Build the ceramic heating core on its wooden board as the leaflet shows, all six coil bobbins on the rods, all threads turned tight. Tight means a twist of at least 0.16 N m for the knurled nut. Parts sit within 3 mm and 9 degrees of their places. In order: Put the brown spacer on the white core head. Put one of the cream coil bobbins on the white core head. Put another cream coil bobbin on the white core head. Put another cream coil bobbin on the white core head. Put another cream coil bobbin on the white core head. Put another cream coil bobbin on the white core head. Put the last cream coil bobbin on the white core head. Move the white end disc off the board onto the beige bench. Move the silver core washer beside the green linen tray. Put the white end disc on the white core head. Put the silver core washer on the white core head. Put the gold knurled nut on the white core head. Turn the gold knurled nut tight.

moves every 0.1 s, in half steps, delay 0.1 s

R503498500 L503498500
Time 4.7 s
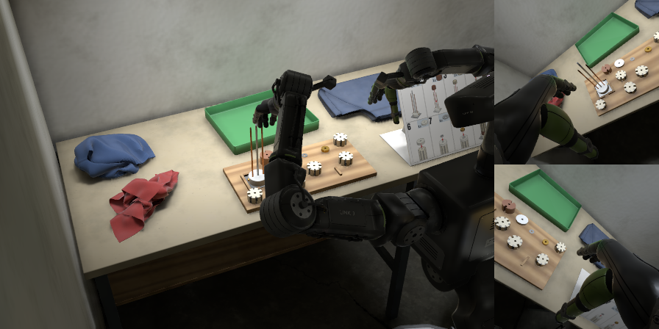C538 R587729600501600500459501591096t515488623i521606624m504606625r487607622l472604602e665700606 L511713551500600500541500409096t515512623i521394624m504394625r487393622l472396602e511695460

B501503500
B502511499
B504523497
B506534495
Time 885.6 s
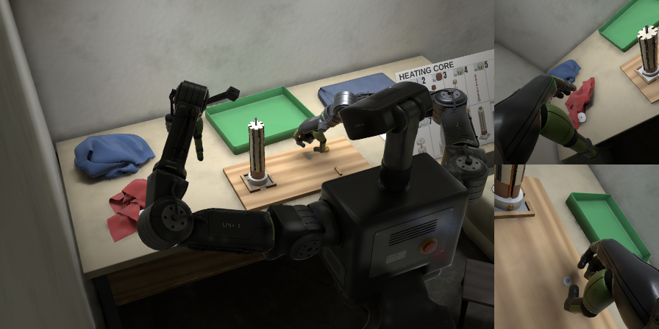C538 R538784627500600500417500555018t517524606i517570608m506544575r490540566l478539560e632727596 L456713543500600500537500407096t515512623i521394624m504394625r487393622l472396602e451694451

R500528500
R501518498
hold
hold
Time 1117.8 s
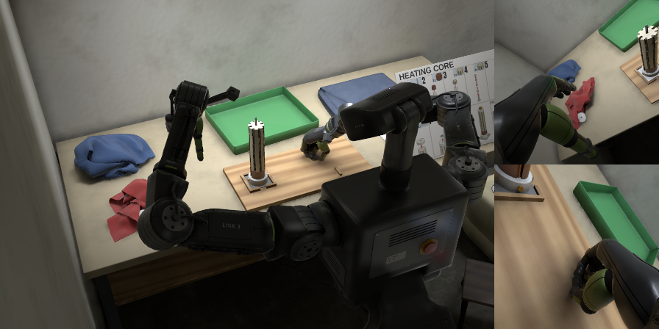C538 R541791624500600500417500555000t517540607i519552608m506543573r490540565l479539559e635729596 L456713544500600500537500407096t515512623i521394624m504394625r487393622l472396602e451694452

R503468500t500487501i498516501m500500501r500500501l500500501
R503462500t500486501i498517500
R503462500
R501466498t500494501
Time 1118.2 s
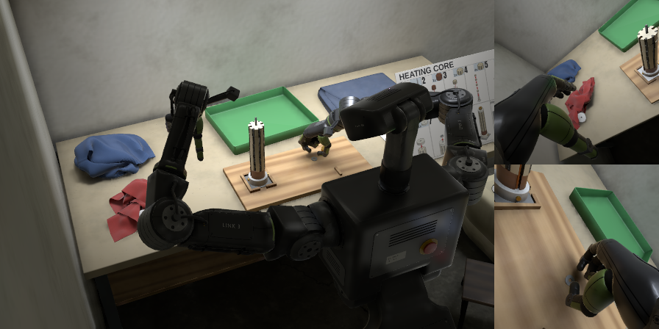C538 R541784624500600500417500555015t517526607i517568608m506543574r490540566l478539560e636725595 L456713544500600500537500407096t515512623i521394624m504394625r487393622l472396602e451694452

R503474500t500497499
R503486500
hold
hold
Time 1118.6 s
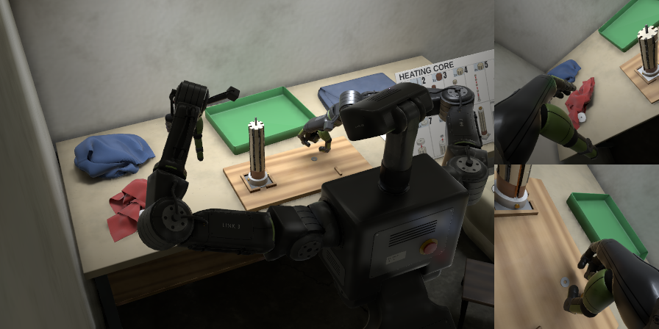C538 R541780624500600500417500555018t517523606i517570607m506543574r490540566l478539560e636724595 L456713544500600500537500407096t515512623i521394624m504394625r487393622l472396602e451694452

hold
R501516498
R501532498
R503540500e496516502
R503538500e496514502
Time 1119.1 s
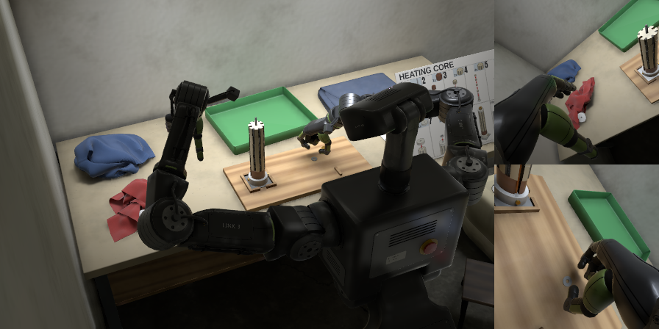C538 R541785624500600500417500555018t517523606i517570607m506543574r490540566l478539560e636727595 L456713543500600500537500407096t515512623i521394624m504394625r487393622l472396602e451694451

R501530498e499512502
R502520497
hold
R503500500
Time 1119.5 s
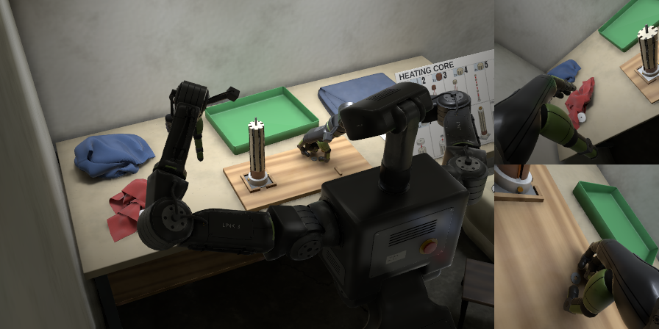C538 R541791624500600500417500555018t517523606i517570607m506543574r490540566l478539560e635729596 L456713544500600500537500407096t515512623i521394624m504394625r487393622l472396602e451694452

hold
hold
Rt500505500i500495500
hold
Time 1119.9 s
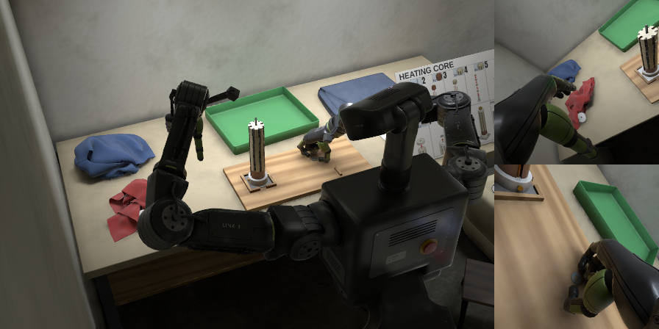C538 R542791624500600500417500555018t517523606i517570607m506543574r490540566l478539560e635729596 L456713544500600500537500407096t515512623i521394624m504394625r487393622l472396602e451694452

hold
Ri500495500
Rt500502500
Ri500495500
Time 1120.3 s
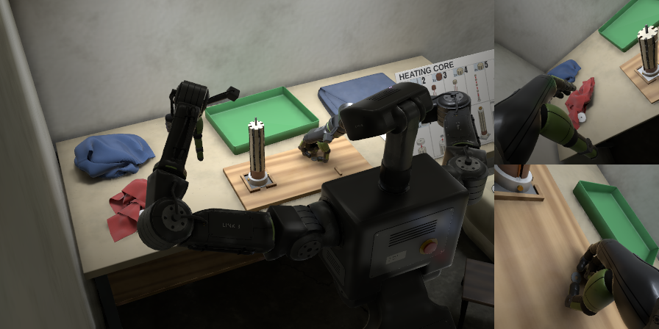C538 R542791624500600500417500555009t517529606i518563608m506543574r490540566l478539560e635729596 L456713544500600500537500407096t515512623i521394624m504394625r487393622l472396602e451694452

Rt501503500i501495500
Rt501503500i501495500
Rt500504500i500495500
Rt500504500i501495500
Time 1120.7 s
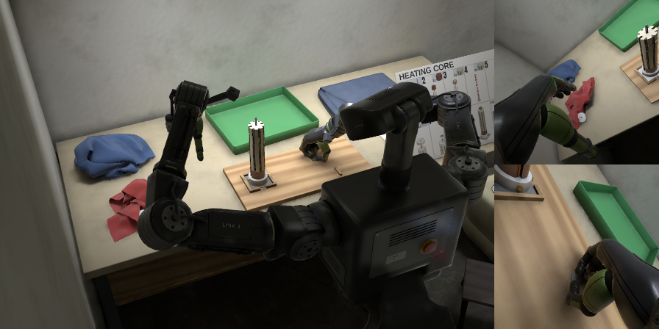C538 R542791624500600500417500555003t518532606i519557608m506543574r490540566l478539560e635729595 L456713544500600500537500407096t515512623i521394624m504394625r487393622l472396602e451694452

Rt500504500i501495500
Rt500503500i501495500
Rt500503500
Rt500501499i500498499r500500499l501500499
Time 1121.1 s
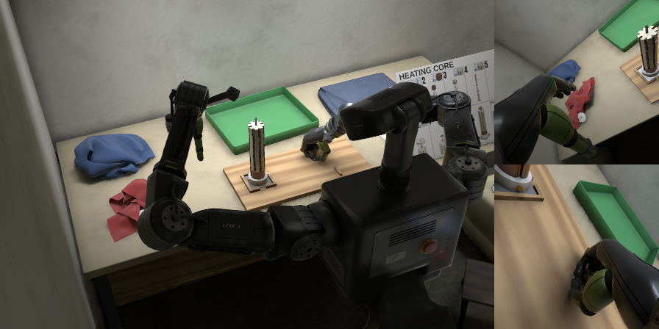C538 R542791624500600500417500555000t518536607i520552608m506543574r490540566l478539560e635729595 L456713544500600500537500407096t515512623i521394624m504394625r487393622l472396602e451694452

Rt500503498i500496498m500500497r500500497l501500497
Rt500504498
Rm500500497r500500497
Rt500502500i500499500m500500497r500500497l500500497
Rm500500497
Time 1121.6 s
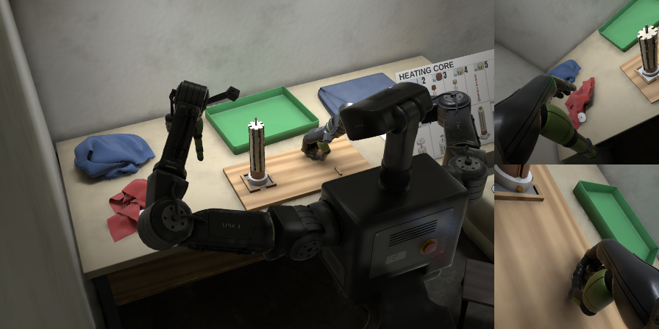C538 R542791624500600500417500555000t517538606i519550607m507543571r490540562l479539556e635729595 L456713544500600500537500407096t515512623i521394624m504394625r487393622l472396602e451694452

R501496498
R501484498t500498500i499504500m499500500r499500500l500500501
R501472498t500493499i498513500m500500502r500500502l500500503
R504464498t499489499i498516500m500499504r500500504
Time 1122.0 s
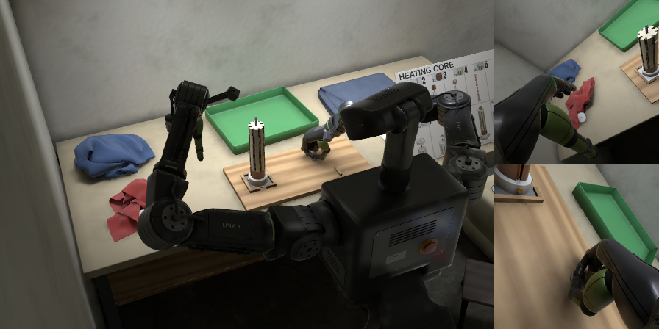C538 R541789624500600500417500555000t517536606i519554608m506543569r490540562l479539556e636727595 L456713544500600500537500407096t515512623i521394624m504394625r487393622l472396602e451694452

R504462498t500488501i498516500r500500504l500500504
R503464500t500491502m500500502r500500502l500500502
R503468500t500495501m500501502r500500502l500500502
R503478500t500498500
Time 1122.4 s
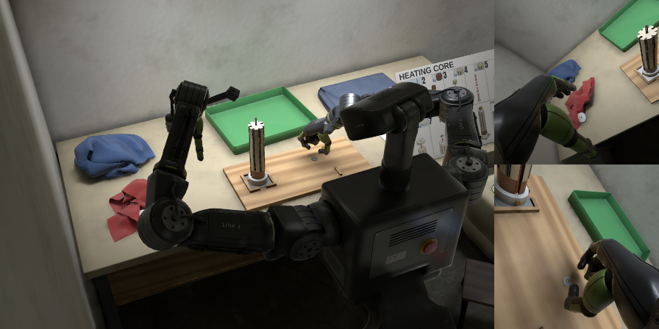C538 R541781624500600500417500555017t517524607i517569608m507543573r490540565l478539559e636724595 L456713544500600500537500407096t515512623i521394624m504394625r487393622l472396602e451694452

hold
hold
R503516500
R503534500
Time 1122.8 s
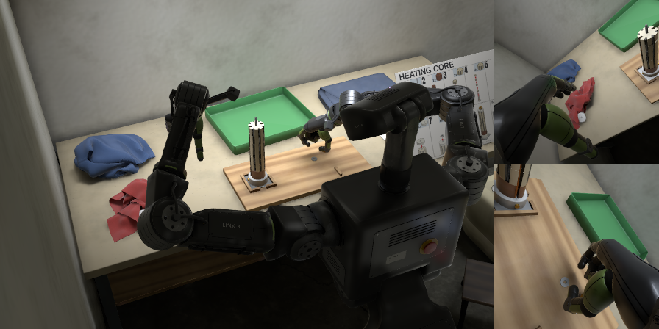C538 R541781624500600500417500555018t517524606i517570608m507543574r490540566l478539560e636724595 L456713544500600500537500407096t515512623i521394624m504394625r487393622l472396602e451694452

R501542498e497512500
R501536498e496512502
R504528498
R503516500
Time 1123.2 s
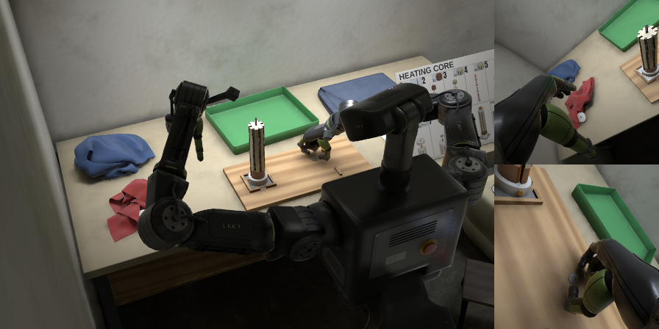C538 R542790624500600500417500555018t517524606i517570608m507543574r490540566l478539560e636728595 L456713544500600500537500407096t515512623i521394624m504394625r487393622l472396602e451693451

R503512500
R501500498
hold
hold
hold
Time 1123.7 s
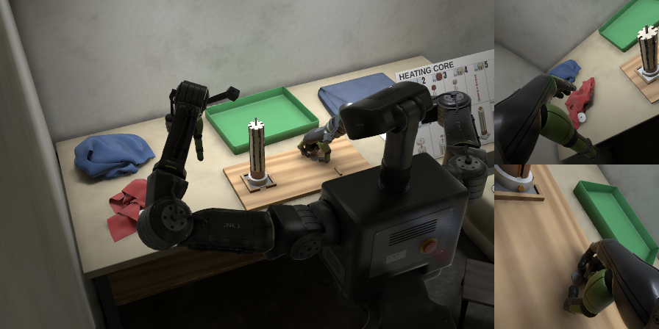C538 R542791624500600500417500555018t517524606i517570608m507543574r490540566l478539560e636729595 L456713544500600500537500407096t515512623i521394624m504394625r487393622l472396602e451694451

hold
Rt500505500i500495500
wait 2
Ri500495500
Rt500501500i500495500
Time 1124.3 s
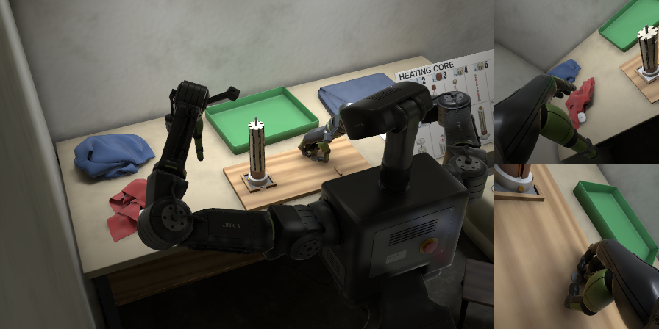C538 R542791624500600500417500555012t517528606i517565608m507543574r490540566l478539560e636729595 L456713544500600500537500407096t515512623i521394624m504394625r487393622l472396602e451694451

Rt500497500i501495500
Ri501495500
Ri501495500
Ri501495500
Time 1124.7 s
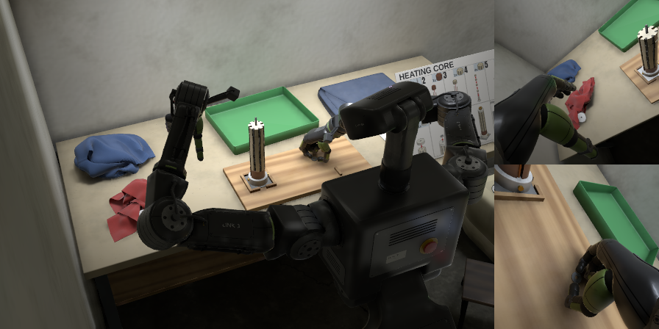C538 R542791624500600500417500555010t517527606i518560608m507543574r490540566l478539560e636729595 L456713544500600500537500407096t515512623i521394624m504394625r487393622l472396602e451694451

Ri500495500
Ri500495500
Rt500501500i500499500
Rt500504499i500498498m500500499r500500498l501500499
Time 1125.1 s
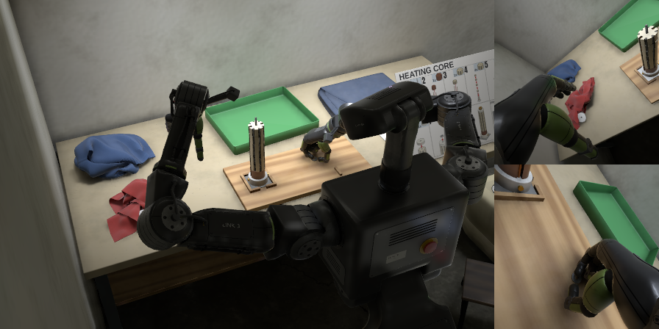C538 R542791624500600500417500555008t517526606i519553608m507543574r490540566l478539560e636729595 L456713544500600500537500407096t515512623i521394624m504394625r487393622l472396602e451694451

Rt500505500i500498500m500500501r499500500l501500500
Rt500505500
Rt500505501r500500501
Rt500505500
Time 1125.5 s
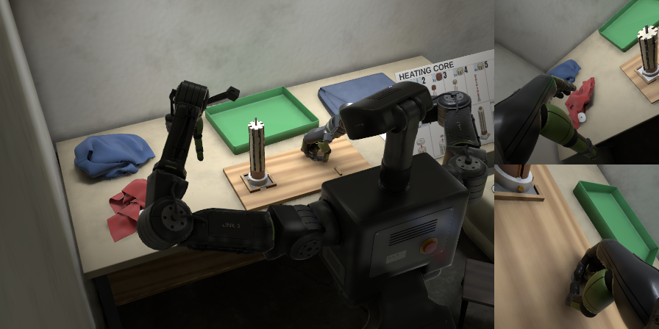C538 R542791624500600500417500555002t517530606i519552608m507543574r490540566l479539560e636729595 L456713544500600500537500407096t515512623i521394624m504394625r487393622l472396602e451694451

Rt500505500
Rt500505500
Rt500505500
Rt500505500
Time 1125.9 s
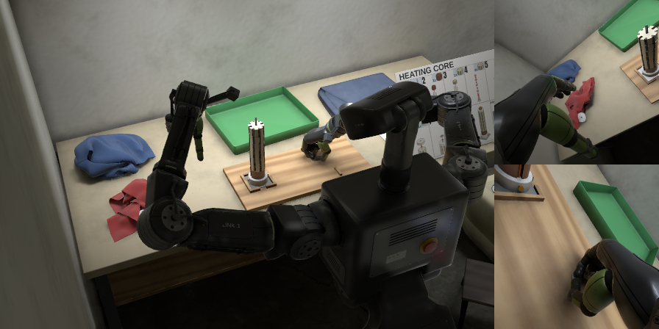C538 R542791624500600500417500555000t517536607i519551608m507543575r490540566l479539560e636729595 L456713544500600500537500407096t515512623i521394624m504394625r487393622l472396602e451694451

Rt500505500
Rt500501499i500498499
R501492498t500499499i500500499
R501480498t500493500i499507500
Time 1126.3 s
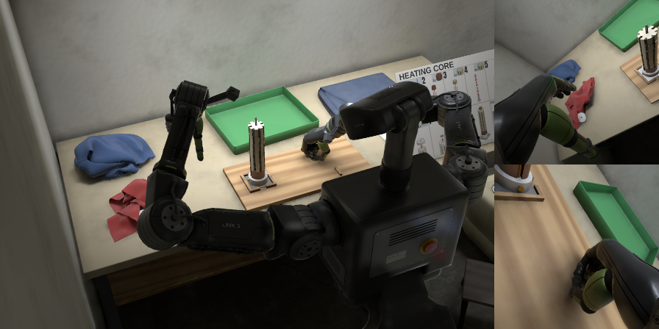C538 R542791624500600500417500555000t517540607i519552608m507543575r490540566l479539560e636729595 L456713543500600500537500407096t515512623i521394624m504394625r487393622l472396602e451694451

R503468500t500487500i498516500
R504462498t500488499i498517500
R504462498t500490500
R503464500t500495500
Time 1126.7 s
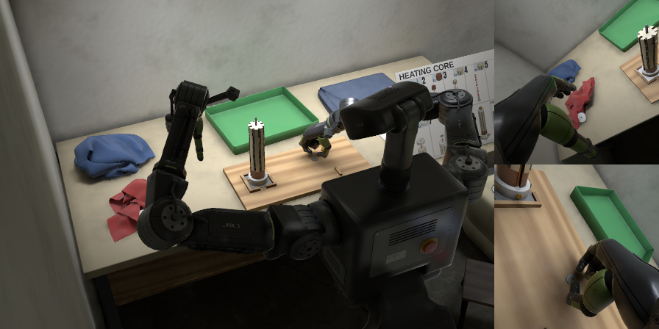C538 R542786624500600500417500555010t517529607i517565608m507543575r490540566l479539560e636726595 L456713544500600500537500407096t515512623i521394624m504394625r487393622l472396602e451694451

R503474500
hold
R501496498
hold
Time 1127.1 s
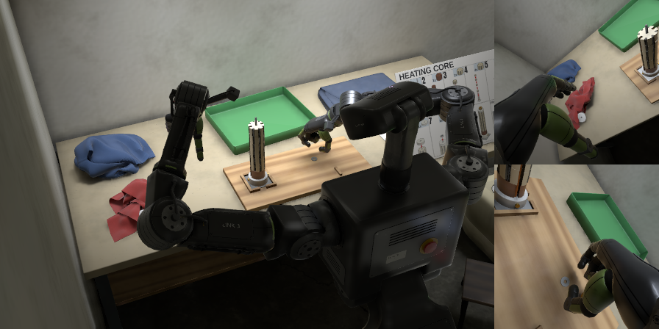C538 R542781624500600500417500555018t517524607i517570608m507543575r490540566l479539560e637724595 L456713543500600500537500407096t515512623i521394624m504394625r487393622l472396602e451694451

hold
R503516500
R503532500e497508500
R503540500
R502536501
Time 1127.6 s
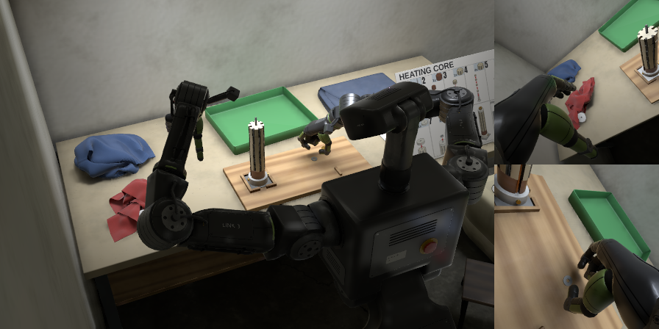C538 R542785624500600500417500555018t517524607i517570608m507543575r490540566l479539560e636726595 L456713544500600500537500407096t515512623i521394624m504394625r487393622l472396602e451694452

R501528498
R501518498
R501508498
hold
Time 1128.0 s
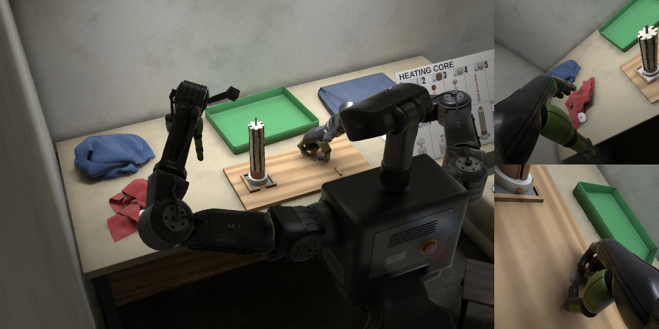C538 R542791624500600500417500555018t517524607i517570608m507543575r490540566l479539560e635729596 L456713544500600500537500407096t515512623i521394624m504394625r487393622l472396602e451694452

hold
Rt500505500i500495500
hold
Ri501495500
Ri501495500
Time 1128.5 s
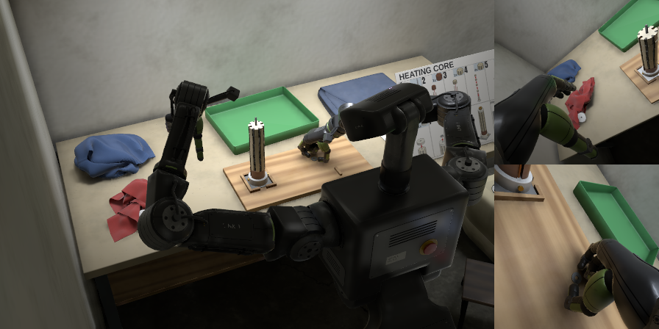C538 R541791624500600500417500555012t517528607i517566608m507543575r490540566l479539560e635729596 L456713544500600500537500407096t515512623i521394624m504394625r487393622l472396602e451694452

Rt500501500i500495500
Rt500502500i500495500
Rt500503500i500495500
Rt501504500i501495500
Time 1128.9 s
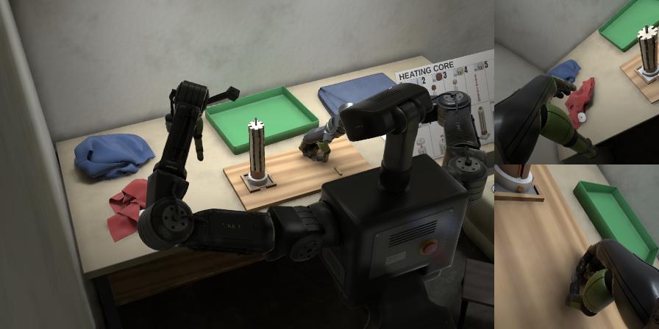C538 R541791624500600500417500555008t517530607i518561608m507543575r490540566l479539560e635729596 L456713544500600500537500407096t515512623i521394624m504394625r487393622l472396602e451694452

Ri501495500
Rt500504500i500495500
Ri501495500
Rt500503500
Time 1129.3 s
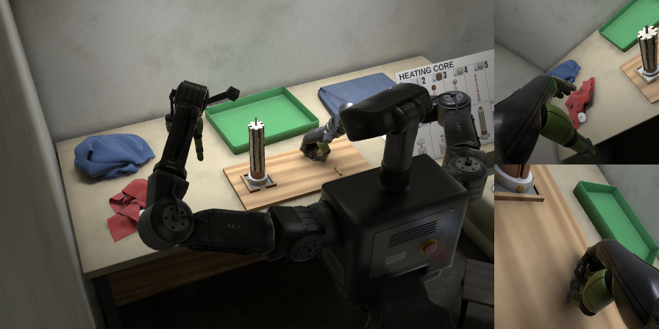C538 R541791624500600500417500555000t518534607i519554608m507543575r490540566l479539560e635729596 L456713544500600500537500407096t515512623i521394624m504394625r487393622l472396602e451694452

Rt500503499i500497499
Rt500504499
Rt500504500
Rt500504500
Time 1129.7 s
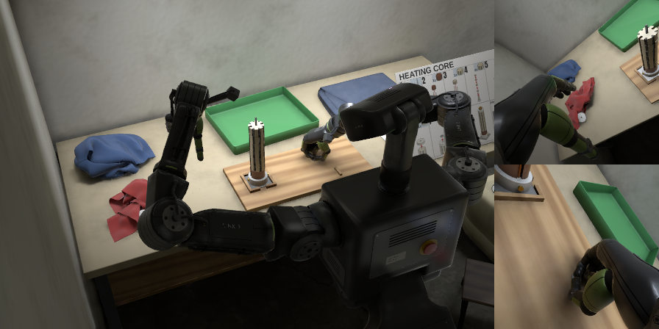C538 R541791624500600500417500555000t518538606i519551608m507543575r490540566l479539560e635729596 L456713544500600500537500407096t515512623i521394624m504394625r487393622l472396602e451694452

Rt500504500
Rt500501499i500498499m500500499
Rt501503497i501495497m500500497r500500497l500500498
R503496500m500500498r500500498
R503486500t500499499i500501499
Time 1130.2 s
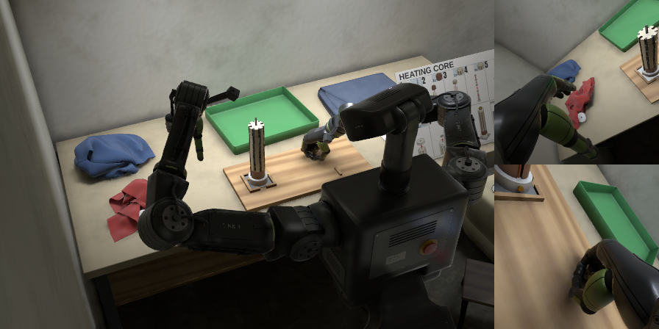C538 R541791624500600500417500555000t518540606i519551607m507543573r490540565l479539559e635729596 L456713544500600500537500407096t515512623i521394624m504394625r487393622l472396602e451694452

R503472500t499491501i498512501m499500501r500500501l500500501
R501464498t499486501i498516501m499500502r500500502
R504462498t500488500i498517501
R504464498t500491500i499510500m500500501
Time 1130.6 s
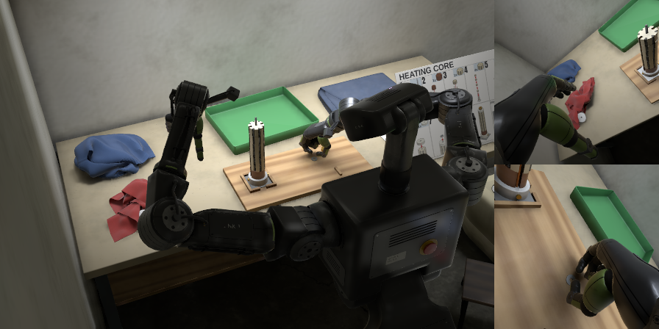C538 R541786624500600500417500555008t517530607i518563608m506543574r490540565l479539559e636727595 L456713544500600500537500407096t515512623i521394624m504394625r487393622l472396602e451694452

R503468500
R501480498
hold
hold
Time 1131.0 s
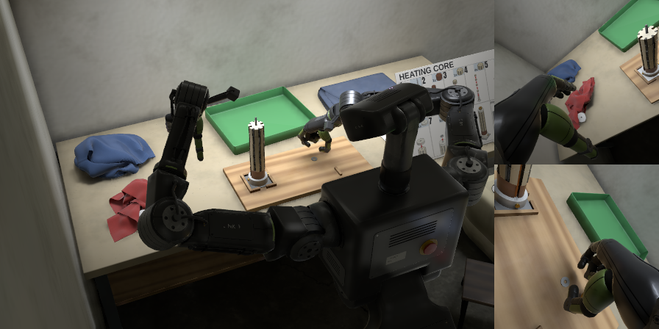C538 R542780624500600500417500555018t517524606i517570608m506543574r490540566l479539559e636724595 L456713543500600500537500407096t515512623i521394624m504394625r487393622l472396602e451694452

hold
R503516500
R503532500
R503540500e493514502
R503536500
